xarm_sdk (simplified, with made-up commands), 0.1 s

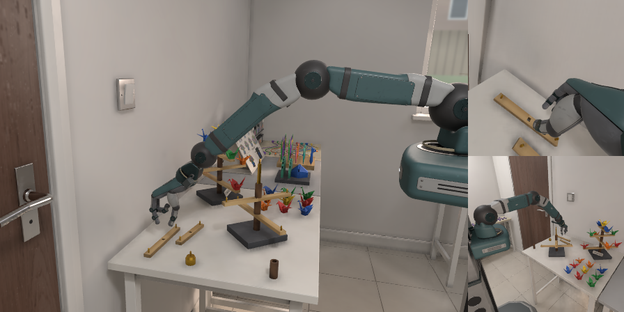R 758 235 66, -2 7 -100, 98 20 0, 15, tips 15 26 124, 15 69 125, 7 43 74. Base. Camera 108 1005 506, 47 -85 -23, -87 -49 3
arm.set_servo_cartesian([757.9, 235.5, 66.3, -179.8, -4.1, 101.7])
arm.set_gripper_position(136)
arm.move_thumb(15.4, 25.7, 124.1)
arm.move_index(15.4, 68.8, 125.5)
arm.move_middle(6.5, 43.2, 74.1)
base.move(0.0, 0.0, 0.0)

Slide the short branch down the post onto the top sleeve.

arm.set_servo_cartesian([758.2, 238.4, 64.0, -180.2, -4.4, 102.0])
arm.set_gripper_position(141)
arm.move_thumb(15.6, 25.7, 124.2)
arm.move_index(15.3, 68.6, 125.4)
arm.move_middle(6.1, 43.3, 73.5)
base.move(-0.2, 0.0, 0.0)
